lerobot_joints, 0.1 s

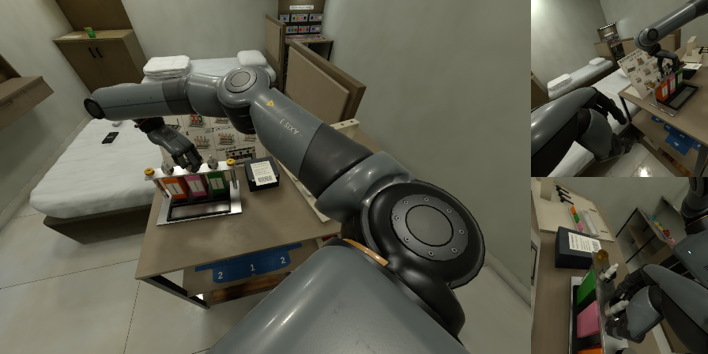R joints 98 26 -94 53 124 -115 -159, 593 -108 166, 0 1 -100, -91 -40 0, 39, tips 17 19 123, 26 74 125, 6 74 125, -13 40 67. L joints 62 74 -33 70 121 -86 -28, 616 356 303, -16 -30 -94, -68 72 -12, 12, tips 17 -26 124, 25 -67 125, 6 -44 75, -13 -40 66. Torso joints 611. Base. Head -38 48. Camera 112 -47 564, 53 -41 -74, -62 -79 0
{"right_j1.pos": 98.3, "right_j2.pos": 25.9, "right_j3.pos": -94.5, "right_j4.pos": 52.8, "right_j5.pos": 124.1, "right_j6.pos": -115.3, "right_j7.pos": -159.0, "right_grip.pos": 41, "right_thumb_x.pos": 17.2, "right_thumb_y.pos": 18.8, "right_thumb_z.pos": 123.4, "right_index_x.pos": 26.0, "right_index_y.pos": 74.2, "right_index_z.pos": 124.8, "right_middle_x.pos": 5.6, "right_middle_y.pos": 74.4, "right_middle_z.pos": 124.7, "right_ring_x.pos": -13.1, "right_ring_y.pos": 40.0, "right_ring_z.pos": 66.7, "left_j1.pos": 62.0, "left_j2.pos": 74.4, "left_j3.pos": -33.4, "left_j4.pos": 69.5, "left_j5.pos": 121.4, "left_j6.pos": -86.2, "left_j7.pos": -27.9, "left_grip.pos": 13, "left_thumb_x.pos": 16.6, "left_thumb_y.pos": -26.4, "left_thumb_z.pos": 123.6, "left_index_x.pos": 25.3, "left_index_y.pos": -66.5, "left_index_z.pos": 125.2, "left_middle_x.pos": 5.6, "left_middle_y.pos": -43.9, "left_middle_z.pos": 74.7, "left_ring_x.pos": -13.1, "left_ring_y.pos": -40.0, "left_ring_z.pos": 66.3, "t1.pos": 611.2, "forward.pos": 0.0, "left.pos": 0.0, "turn_left.pos": 0.0, "pan.pos": -38.0, "tilt.pos": 48.0}

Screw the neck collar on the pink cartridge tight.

{"right_j1.pos": 98.8, "right_j2.pos": 26.3, "right_j3.pos": -94.8, "right_j4.pos": 55.1, "right_j5.pos": 121.9, "right_j6.pos": -115.1, "right_j7.pos": -161.7, "right_grip.pos": 41, "right_thumb_x.pos": 17.3, "right_thumb_y.pos": 18.7, "right_thumb_z.pos": 123.4, "right_index_x.pos": 26.1, "right_index_y.pos": 74.3, "right_index_z.pos": 124.3, "right_middle_x.pos": 5.6, "right_middle_y.pos": 74.3, "right_middle_z.pos": 124.8, "right_ring_x.pos": -13.2, "right_ring_y.pos": 40.0, "right_ring_z.pos": 66.8, "left_j1.pos": 62.0, "left_j2.pos": 74.4, "left_j3.pos": -33.4, "left_j4.pos": 69.5, "left_j5.pos": 121.4, "left_j6.pos": -86.2, "left_j7.pos": -27.9, "left_grip.pos": 13, "left_thumb_x.pos": 17.4, "left_thumb_y.pos": -26.3, "left_thumb_z.pos": 123.6, "left_index_x.pos": 25.6, "left_index_y.pos": -65.7, "left_index_z.pos": 125.2, "left_middle_x.pos": 5.6, "left_middle_y.pos": -43.4, "left_middle_z.pos": 74.9, "left_ring_x.pos": -13.2, "left_ring_y.pos": -40.0, "left_ring_z.pos": 66.1, "t1.pos": 611.1, "forward.pos": -0.1, "left.pos": 0.0, "turn_left.pos": 0.0, "pan.pos": -37.9, "tilt.pos": 48.0}
